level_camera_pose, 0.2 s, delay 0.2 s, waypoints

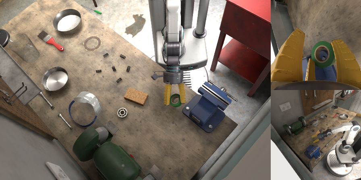R 27 1049 437, -6 64 -77, -40 69 60, 69. Camera 1129, -13 89 44, 99 14 0
R507762359494564423460569560069

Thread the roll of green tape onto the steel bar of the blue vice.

R512763367498567426502574567055
